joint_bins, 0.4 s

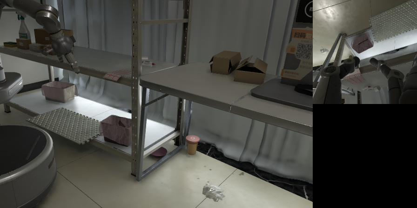R joints -101 52 -117 141 -81 -89 43, 426 125 640, 32 28 -91, -40 91 14, 26, tips 0 -26 176, 30 124 157, 0 24 178, -30 124 157. Torso joints 327. Camera 614 -1237 957, 17 92 -36, 99 -16 3

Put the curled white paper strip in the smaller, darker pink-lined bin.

117 144 121 128 144 131 187 44 128 128 128 128 128 128 128 128 128 128 128 128 129
